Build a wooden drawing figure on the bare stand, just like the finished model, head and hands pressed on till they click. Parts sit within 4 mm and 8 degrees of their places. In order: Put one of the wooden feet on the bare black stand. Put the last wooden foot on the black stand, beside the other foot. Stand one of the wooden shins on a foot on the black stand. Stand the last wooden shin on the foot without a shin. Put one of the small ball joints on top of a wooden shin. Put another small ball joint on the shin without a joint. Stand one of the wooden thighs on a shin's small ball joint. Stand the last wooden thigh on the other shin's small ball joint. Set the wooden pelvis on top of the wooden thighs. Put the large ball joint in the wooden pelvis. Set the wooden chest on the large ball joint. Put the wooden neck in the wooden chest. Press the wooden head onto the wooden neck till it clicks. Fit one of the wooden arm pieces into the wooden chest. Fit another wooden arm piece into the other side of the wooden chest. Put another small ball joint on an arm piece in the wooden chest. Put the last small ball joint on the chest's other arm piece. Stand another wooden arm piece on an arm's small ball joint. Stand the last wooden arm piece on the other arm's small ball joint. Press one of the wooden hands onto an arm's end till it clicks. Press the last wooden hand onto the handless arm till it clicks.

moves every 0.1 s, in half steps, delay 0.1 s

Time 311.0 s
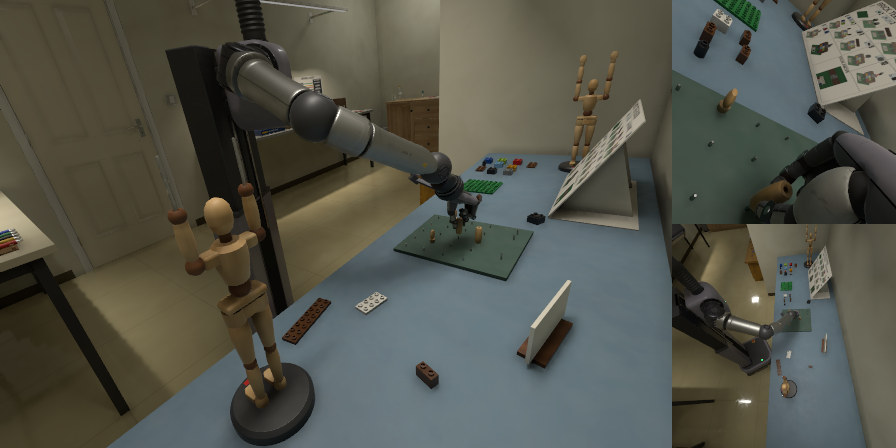C523 R572590436497599510594500534004t513528604i513553605m506537557r492535551e490511402

hold
R499498502
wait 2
R497492501500502500500
R493486497500504500500
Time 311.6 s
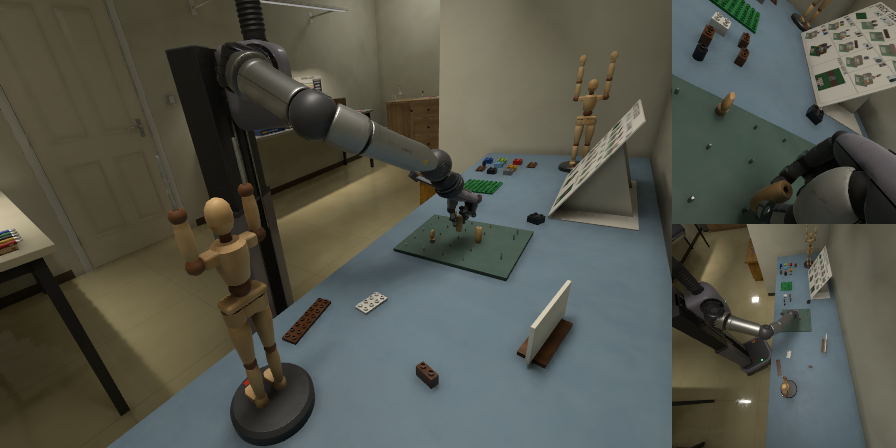C523 R572589437497599510594500534004t513528604i513553605m506537557r492535551e490510402

R484474487500508500500
R473462476500512500500
R458448461500518500500e446470453
R446438449500524500500e431464447
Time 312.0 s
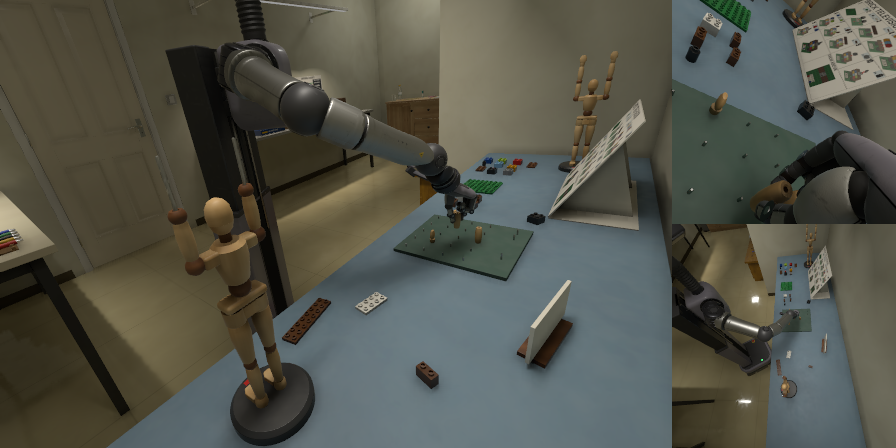C523 R568584432497599510596500527004t513528604i513553605m506537557r492535551e484506396

R435432438500528500500e417460445
R428430433500532500500e404458449
R424430429500534500500
R422430428500534500500
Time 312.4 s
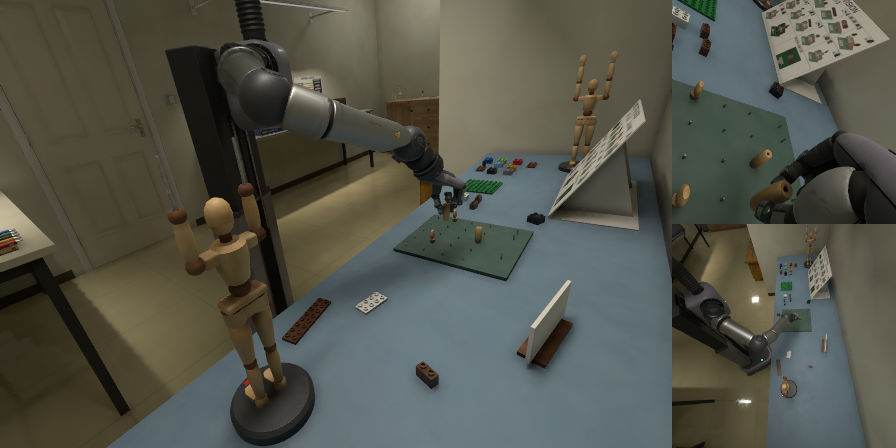C523 R555571420499599511600500508004t513528604i513553605m506537557r492535551e468499387

R422428428500534500500
R424430429500534500500
R424430429498534499500
R424430429498534499500
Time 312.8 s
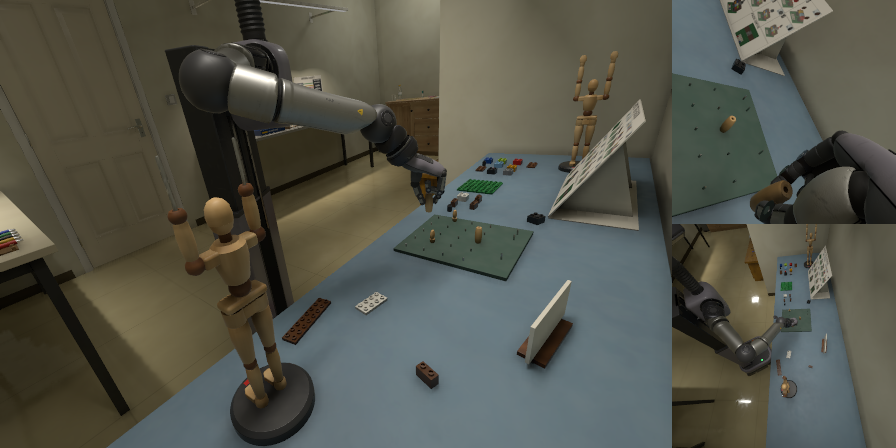C523 R542559406503599510599499486004t513528604i513553605m506537557r492535551e449490383

R424430429500534500500
R424430427500534500500
R424430427500534500500
R424430429499536502500e409464527
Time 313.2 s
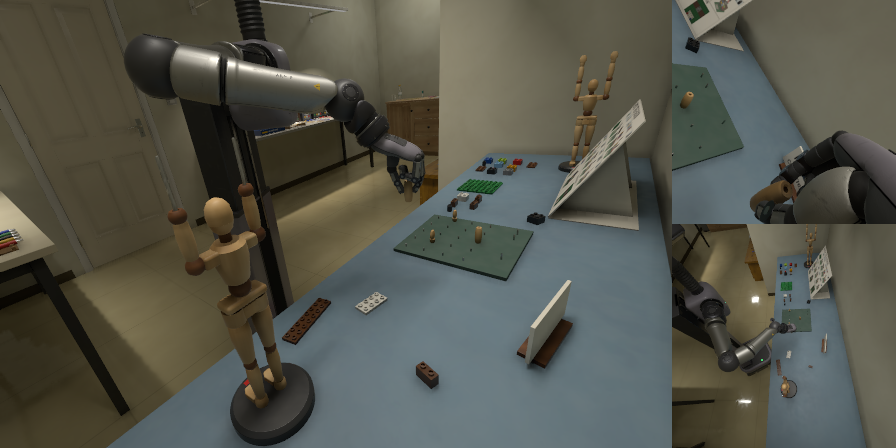C523 R526544391506599509593498463004t513528604i513553605m506537557r492535551e431483385

R424430429497536501500
R424432429497534501500
R424430429498534499500
R424430427500534500500
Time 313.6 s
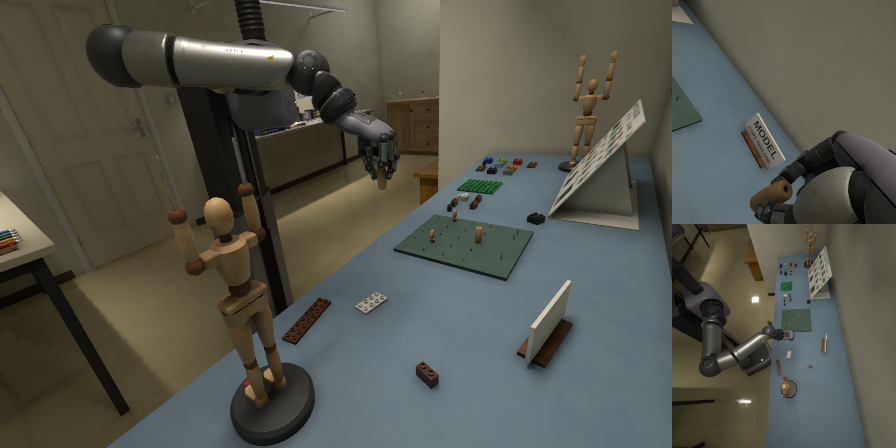C523 R514533379507600507584498445004t513528604i513553605m506537557r492535551e416478391

R424430429500534500500
R426430428499534502500
R426430428497534501500
R426430428497534501500e463488530
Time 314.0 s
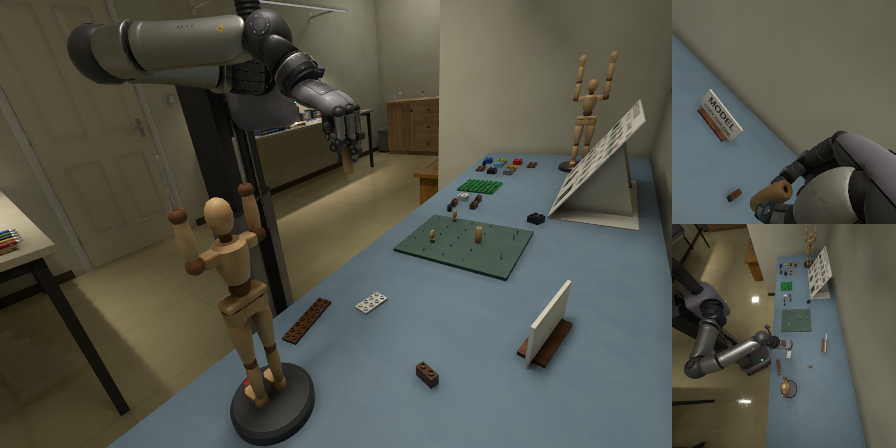C523 R498519363509600504568497427004t513528604i513553605m506537557r492535551e406476398

R426430430500536500500e469486528
R426430430500536500500e477486523
R426430430500534500500
R427432430499534502500
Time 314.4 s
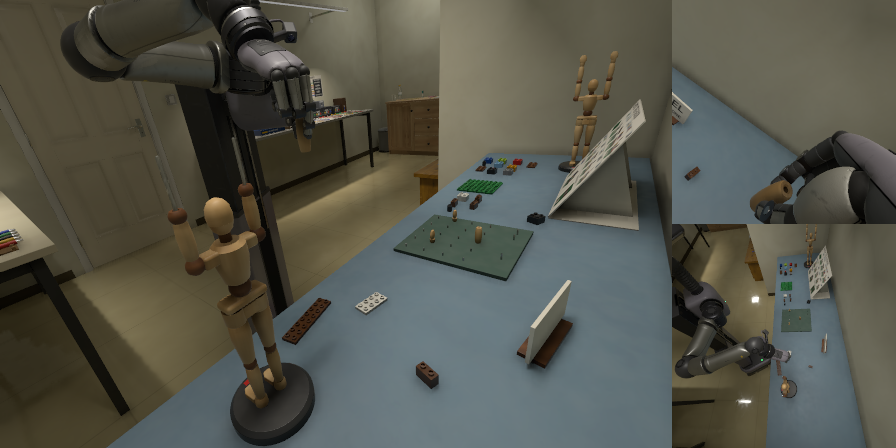C523 R486508351510599503553497415004t513528604i513553605m506537557r492535551e401474403

R432440434499532502500
R442450443499528502500
R456466455498522499500
R468478469498516499500
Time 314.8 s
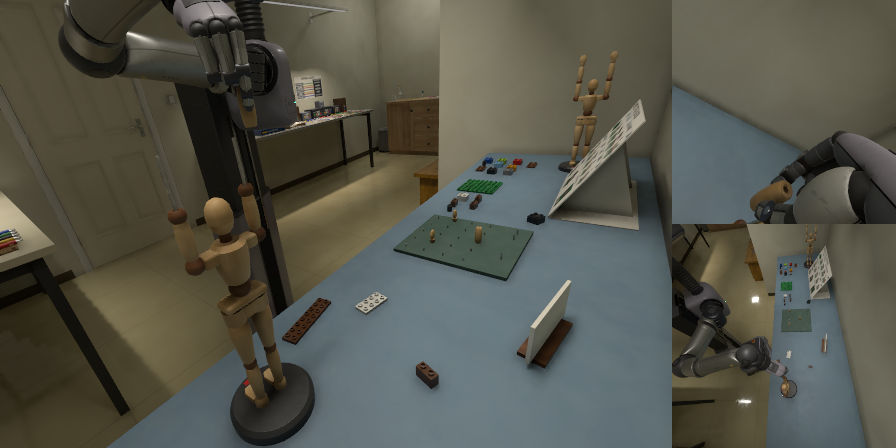C523 R475499340510600501537498407004t513528604i513553605m506537557r492535551e401472404

R482492481
R492500492499506502500
R499502497
hold
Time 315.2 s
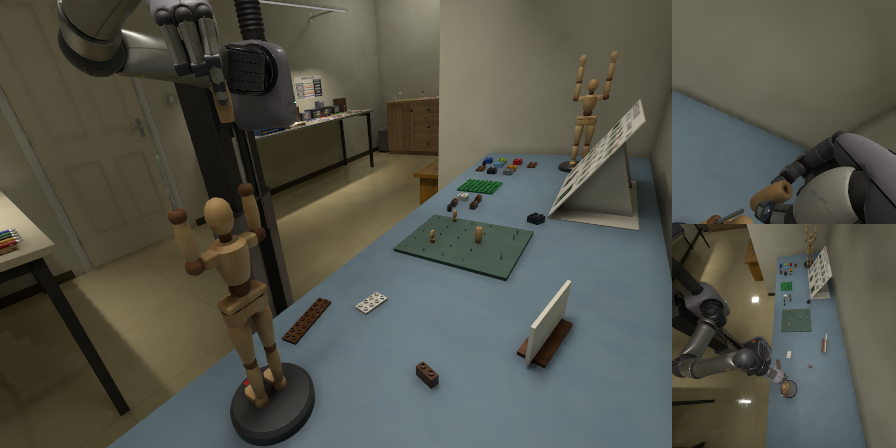C523 R472498337509600500532497405004t513528604i513553605m506537557r492535551e401472404

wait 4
R506500502
hold
hold
hold
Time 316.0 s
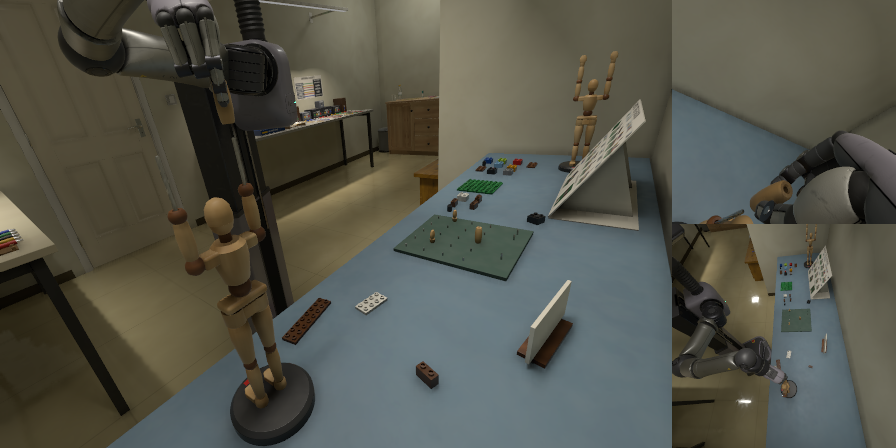C523 R473499337509600500532497405004t513528604i513553605m506537557r492535551e401472404

R503502503
R502508505501500498500
R501514507503500499500
R500518506
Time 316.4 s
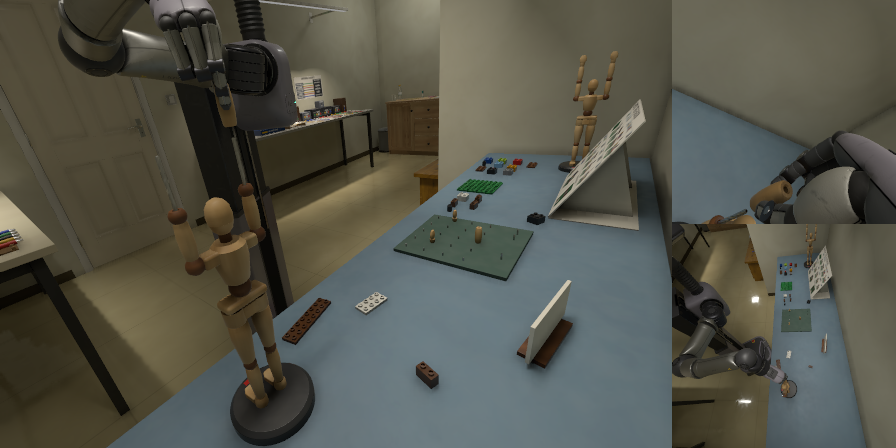C523 R473500338510599501532498405004t513528604i513553605m506537557r492535551e401472404

R500518504
R501516503
R501510503
R501506503
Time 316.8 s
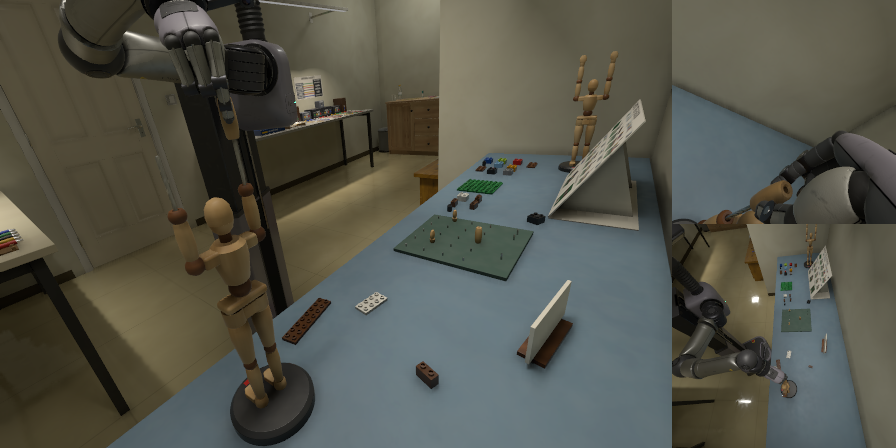C523 R472503338510599502532498405004t513528604i513553605m506537557r492535551e400472404

hold
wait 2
R504502502
R504508502501500498500
R503520503502498496500
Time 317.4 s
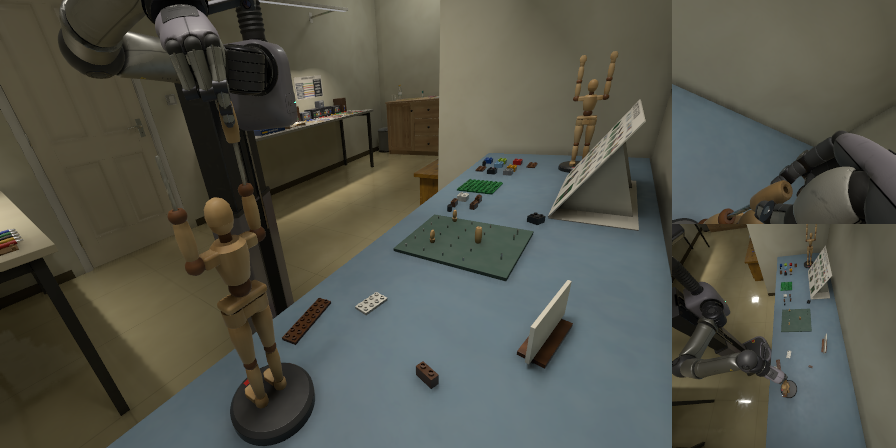C523 R472504338510599502532498405004t513528604i513553605m506537557r492535551e400473404

R501530503503498493500
R499540502505500489500
R500544500504500486500
R502540501503500488500
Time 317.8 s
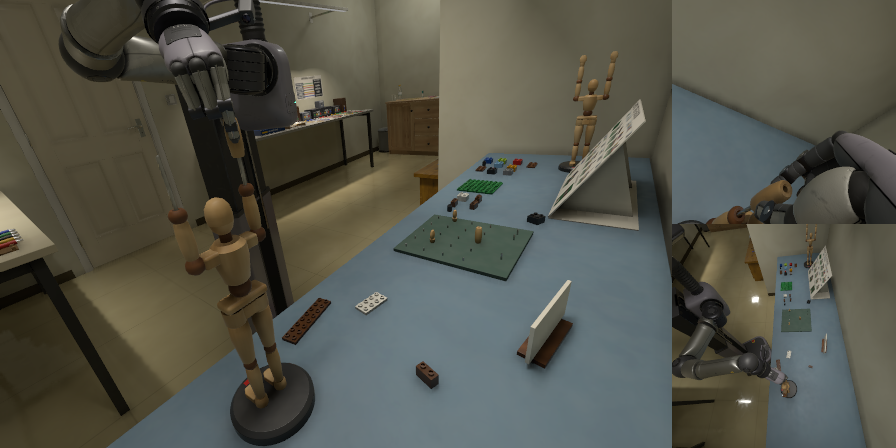C523 R472510338515599504532499405004t513528604i513553605m506537557r492535551e398475406

R502532501502500490500
R504520502
R503510503501500498500
hold
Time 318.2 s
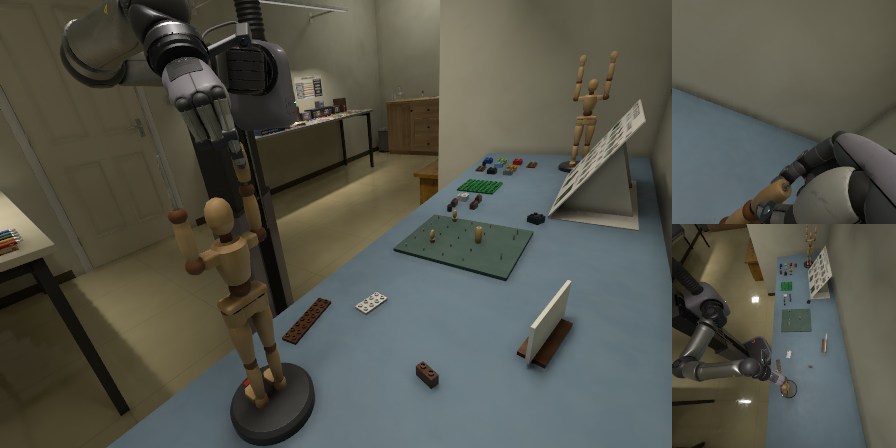C523 R473515338521598505532498405004t513528604i513553605m506537557r492535551e397477406

R501500503
hold
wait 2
Rt500504499i501496499
Rt500501500i500499500
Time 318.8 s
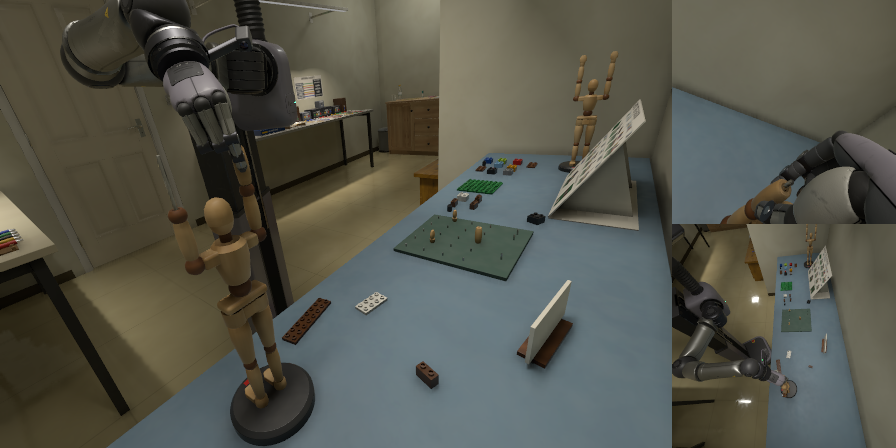C523 R473516338520598505532498405004t513528604i513553605m506537557r492535551e397477407

Rt500499500i500501500
Rt500498500i500502500
Rt500497500i500503500
Rt500496500i500504500
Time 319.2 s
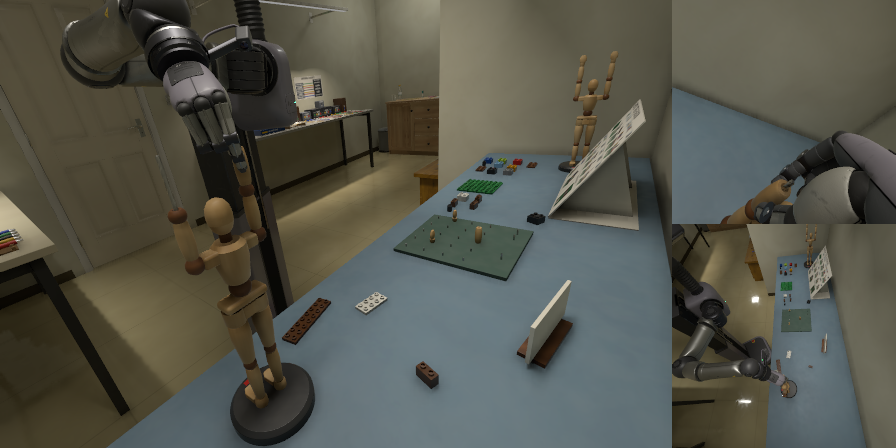C523 R473516338520598505532498405006t513527605i513554605m506537557r492535551e397477407

Rt500494500m500500501r500500501
Rm500500502r500499503
Rm500500504r500499504
Rm500500504
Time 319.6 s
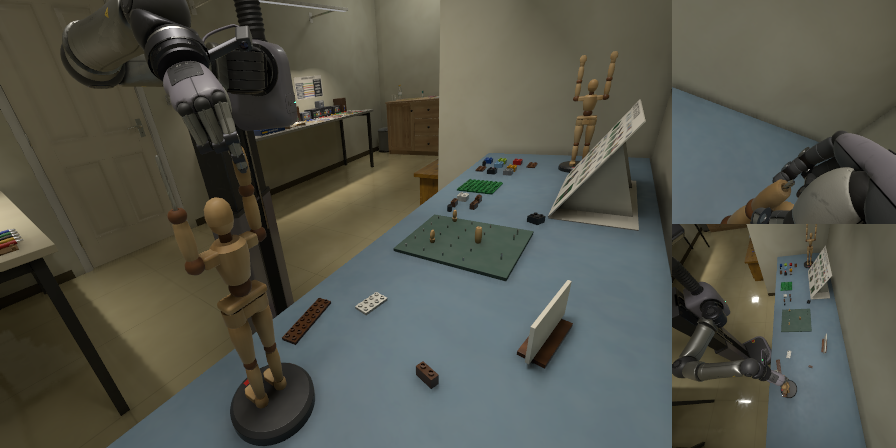C523 R473516338520598505532498405014t512521605i513558605m506537559r492534553e397477407

Rr500500502
R500496500
R500490500m500500501
R500484500
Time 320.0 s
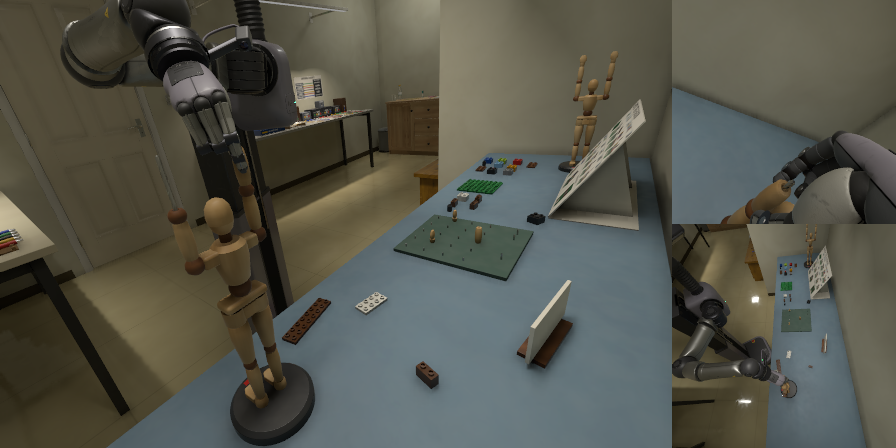C523 R472515338520598505532498405014t512521605i513558605m506537561r492534555e397477407

R504478502
R518480508500498500500
R538484514500494500500
R562494524499492502500
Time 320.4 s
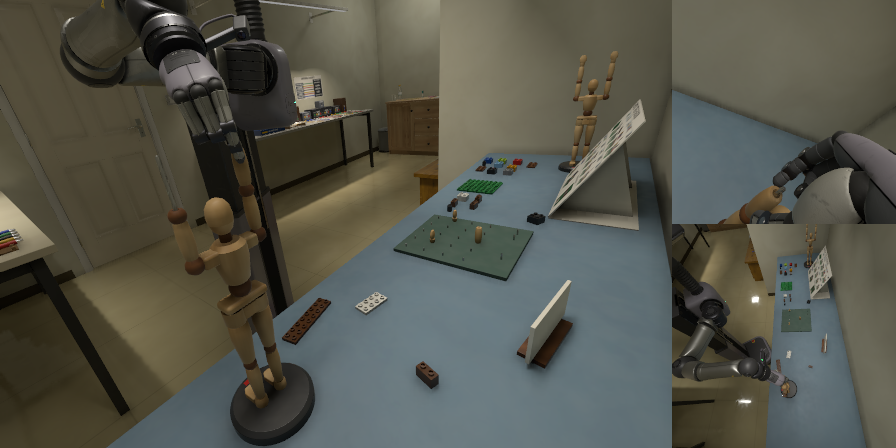C523 R474512339521598505533498406014t512520605i513558605m506537562r492534555e398476405

R581506534499490502500
R595520547499488502500
R601528558499486502500
R599534568499482502500
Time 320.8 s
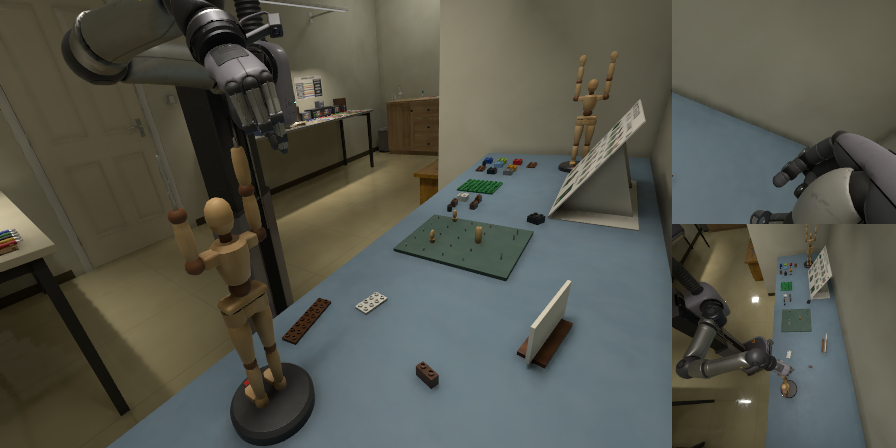C523 R488514345519598506539498408014t512520605i513558605m506537562r492534555e405476399

R596536575499482502500
R592538580499480502500
R591538582499480502500
R591538582499480502500
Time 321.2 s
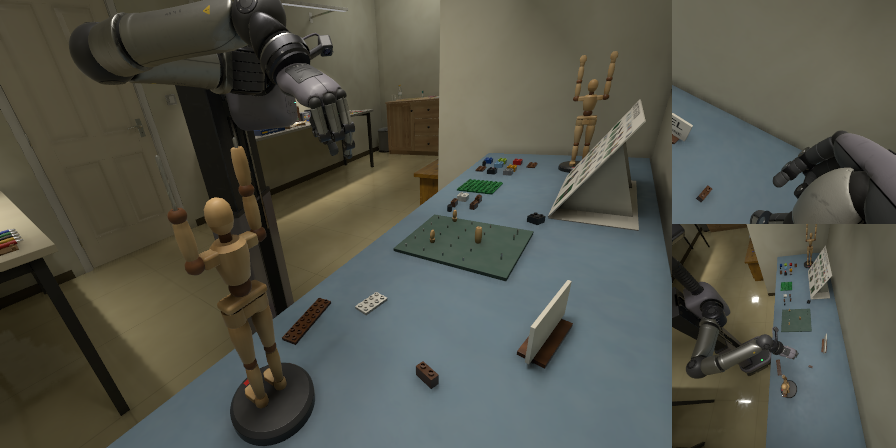C523 R505521358517598508550499413014t512520605i513558605m506537562r492534555e413477393

R591538582499480502500
R592540580499480502500
R590540579499480502500
R588544580499480502500
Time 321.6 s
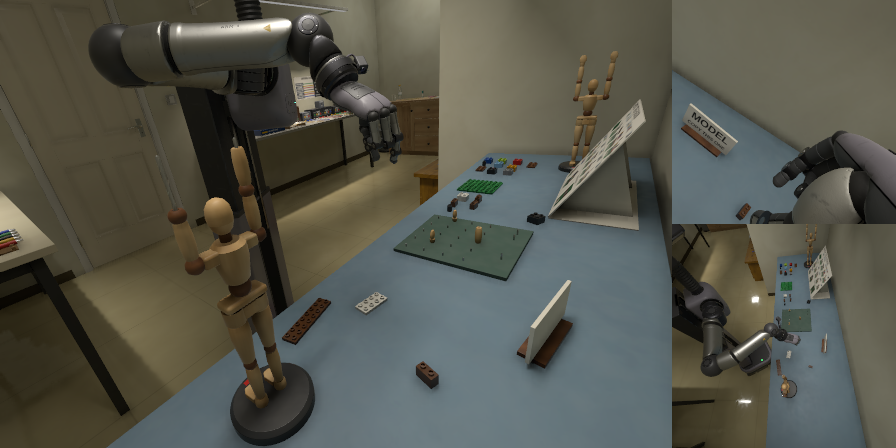C523 R522528373514599510560499420014t512520605i513558605m506537562r492534555e427481387

R586550580499480502500
R582556578497478501500
R579562575497476501500
R576568573497476501500
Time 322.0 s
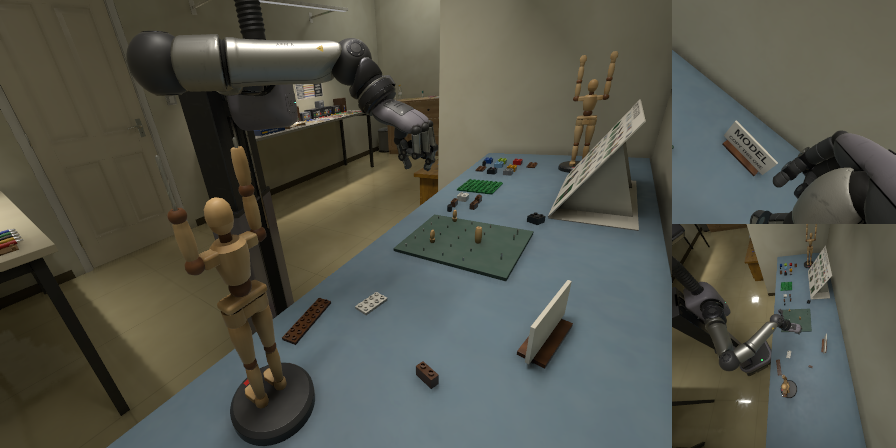C523 R537537387511599510570499429014t512520605i513558605m506537562r492534555e443486383

R573572574499476502500
R571574573499476502500
R571574573497476501500e583544513
R571574573497476501500e583548520
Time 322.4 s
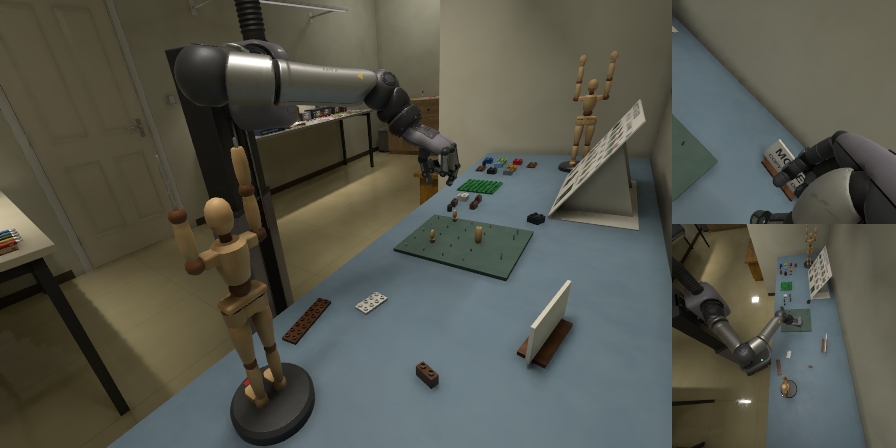C523 R552552402508599511582500442014t512520605i513558605m506537562r492534555e459493384

R571574573497476501500e584548527
R572574572497476501500e581550534
R572576572498476499500e581546540
R571576569500478500500e580544547
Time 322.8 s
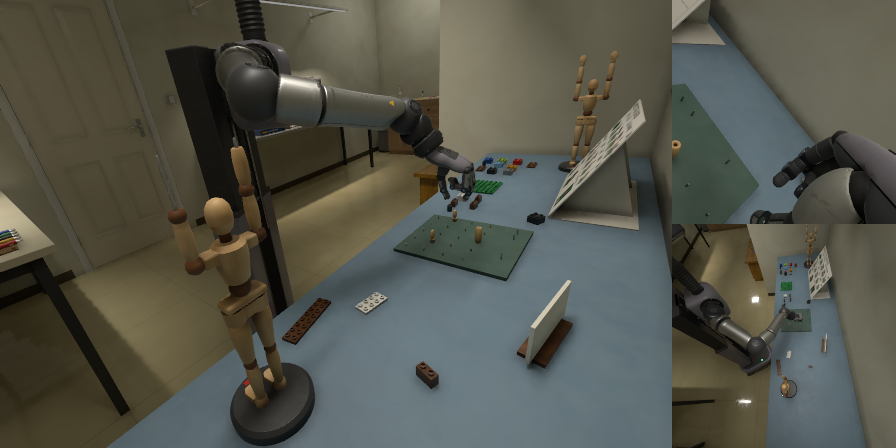C523 R563565413505599510589500454014t512520605i513558605m506537562r492534555e475502390

R570576564498480499500e577546554
R567572557498484499500
R559570546498486499500
R546560535498490499500
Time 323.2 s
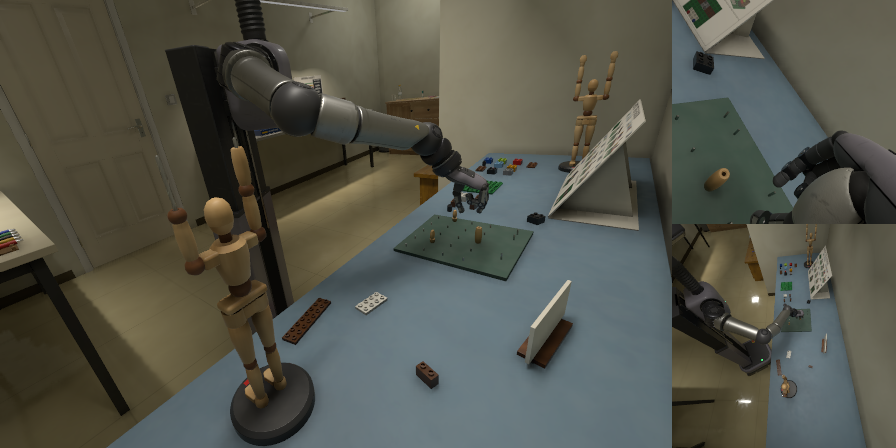C523 R576579424504599510594500465014t512520605i513558605m506537562r492534555e488510400

R534548523
R518532514500498500500
R508520506
R501510503
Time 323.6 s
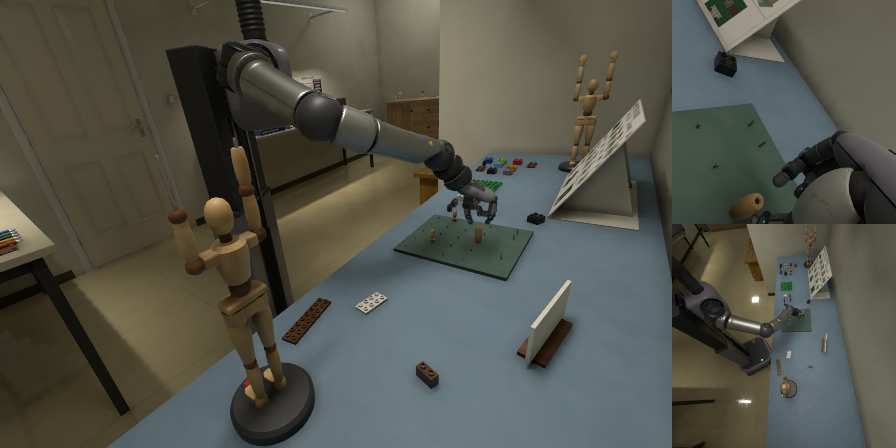C523 R582588428503599510595500468014t512520605i513558605m506537562r492534555e493513406

hold
hold
hold
hold
hold
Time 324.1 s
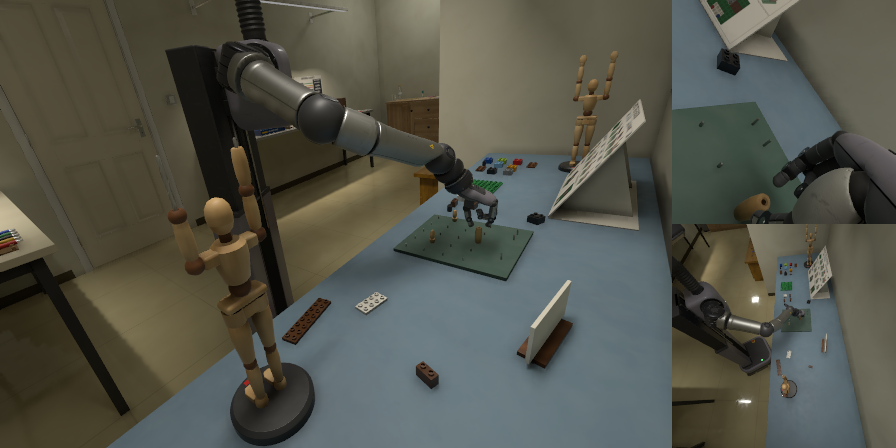C523 R582588428503599510595500468014t512520605i513558605m506537562r492534555e493513407

R497496501
R496496500
hold
hold
hold
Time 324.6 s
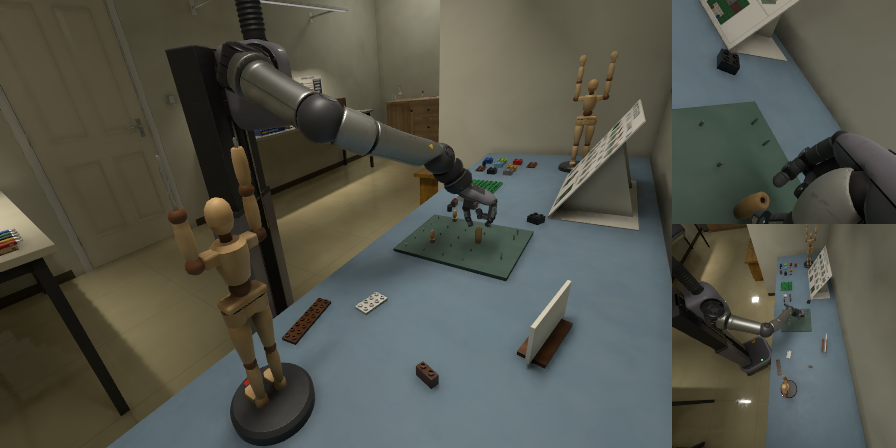C523 R581588428503599510595500468014t512520605i513558605m506537562r492534555e493513406

R499502502
R499508502
R498516504
R498524504
R498526504
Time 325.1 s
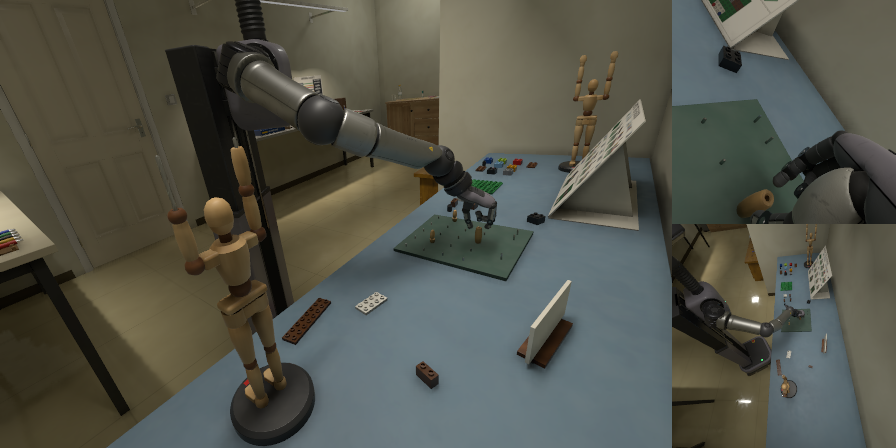C523 R581591428503599510595500468014t512520605i513558605m506537562r492534555e493514407

R499526502
R499518502
R498512504
R499506502
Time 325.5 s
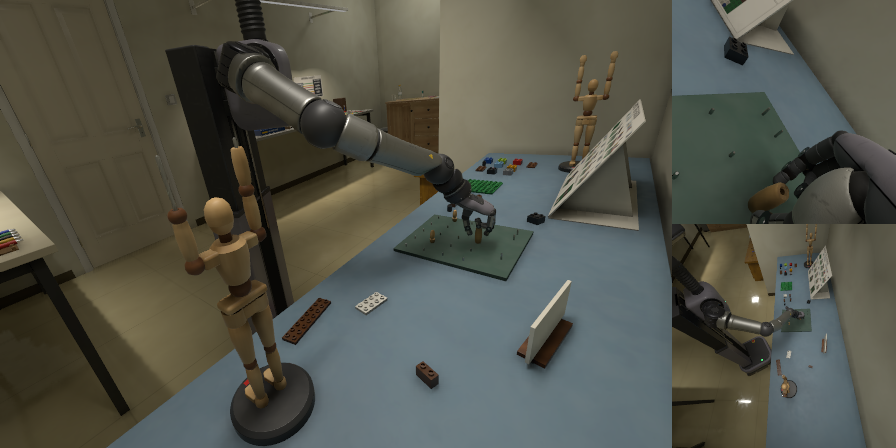C523 R581595429503599510595500468014t512520605i513558605m506537562r492534555e494516409

hold
hold
hold
Rt500506500i499496500
hold
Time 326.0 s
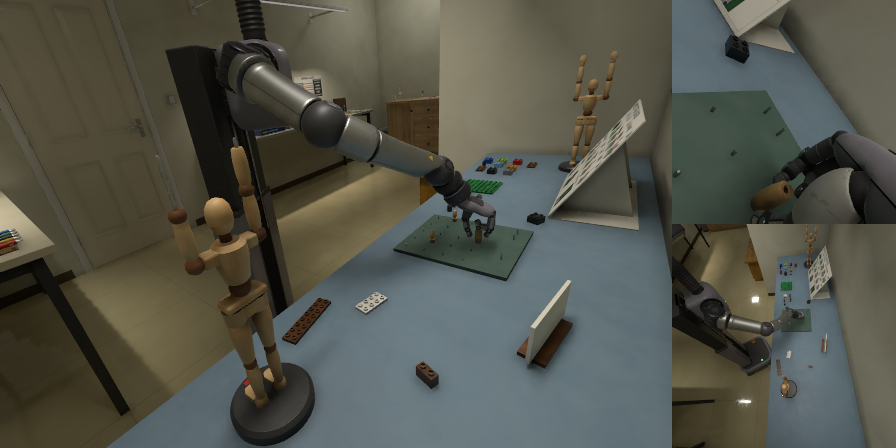C523 R581595429503599510595500468013t512521605i513558605m506537562r492534555e494516410

Ri500496500
Rt500505500i501495500
Rt500505500i501495500
Rt500505500i500495500
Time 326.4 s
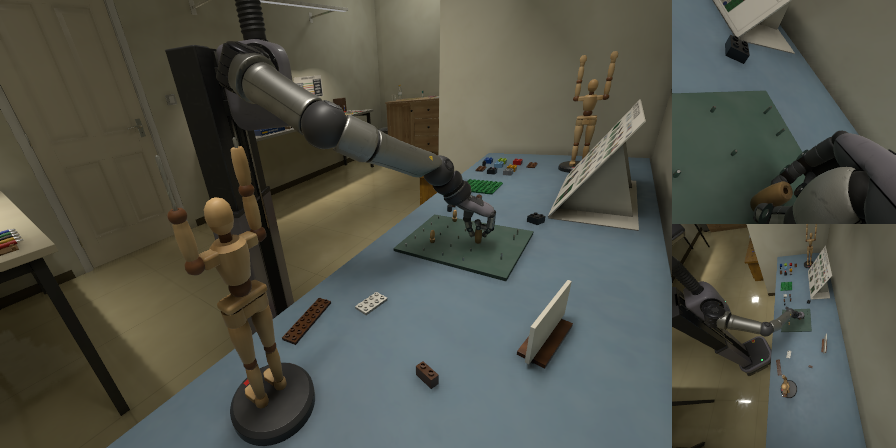C523 R581595429503599510595500468005t513527605i513553606m506537562r492534555e494516410

Rt500503499i500497499
Rt501505498i501495498m500500498r500500498
R499496502i501495498m500500497
R499492502t501508498i501493498r500500497
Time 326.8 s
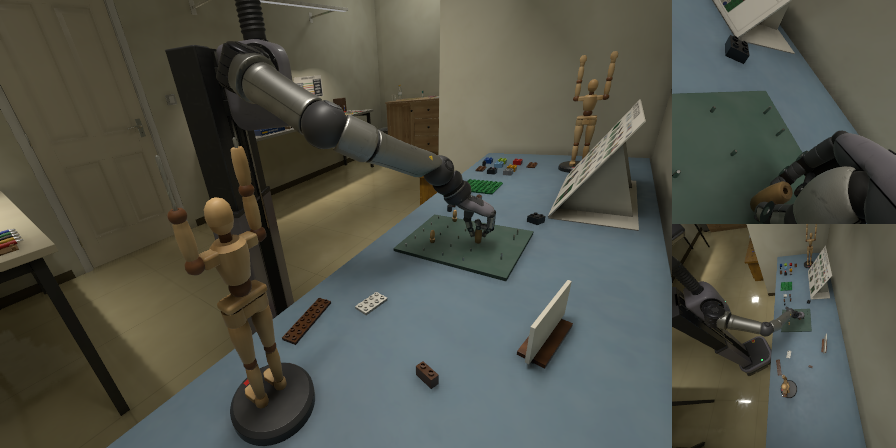C523 R581595429503599510595500468004t513528605i513552605m506537560r492534554e494516409

R499484502m500500497
R497476501
R497472501m500500498r500501498
R499474502
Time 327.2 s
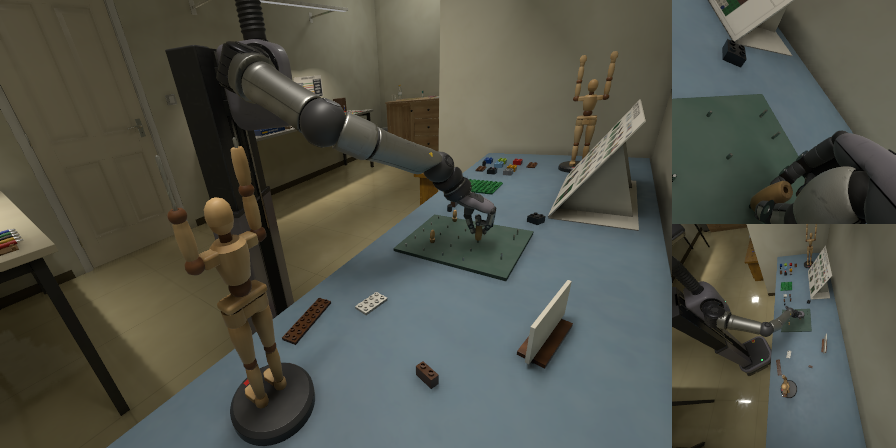C523 R581592429503599510595500468003t513528605i513552605m506537558r492534552e493515408

R499482502e496498494
R499490502e497500497
R499496502e496504498
hold
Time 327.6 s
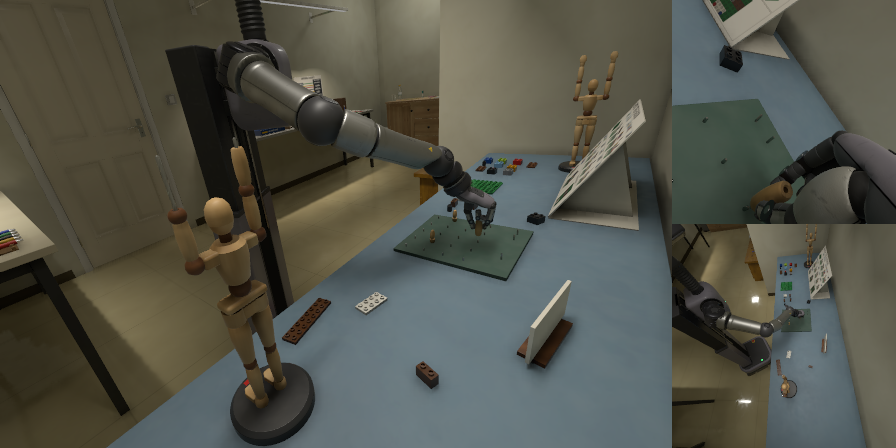C523 R581590428503599510595500468003t513528605i513552605m506537557r492535550e493514407

hold
hold
R497492501
R493486497
R483474489498502499500
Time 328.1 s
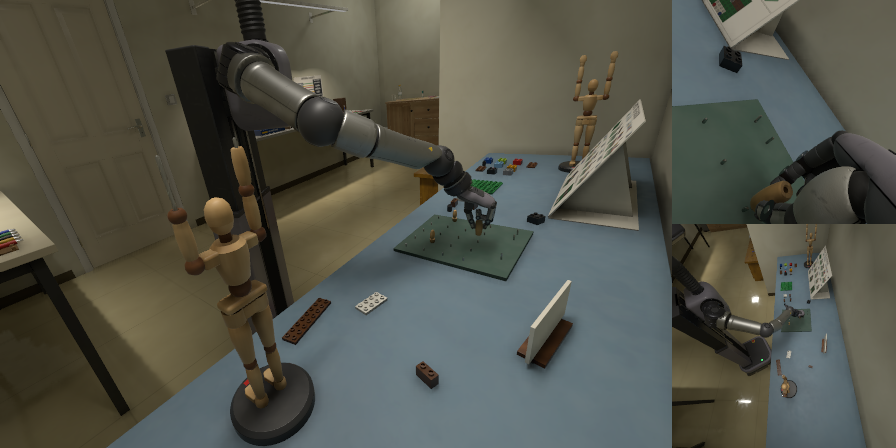C523 R581589428503599510595500468003t513528605i513552605m506537557r492535550e492514406

R472462479500506500500
R458446467500510500500
R444436457500512500500
R431430447500514500500
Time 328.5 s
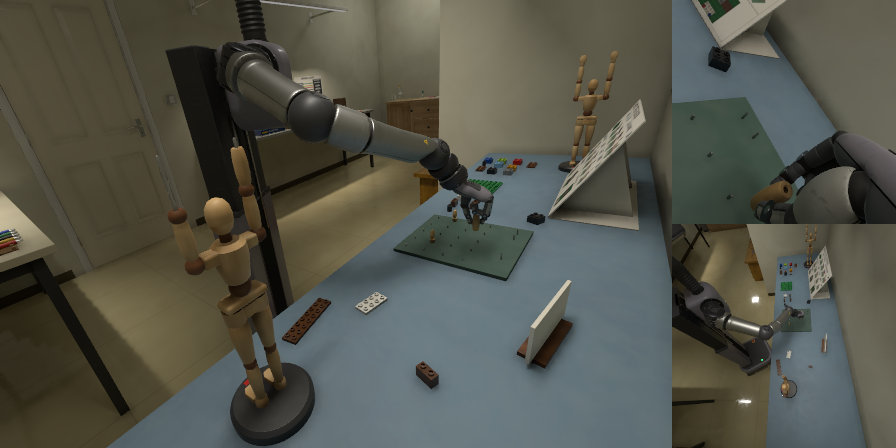C523 R576582424504599510593500464003t513528605i513552605m506537557r492535550e485509398

R425426442500516500500t499506498
R420424438500518500500
R421424436500520500500
R422422437499522502500
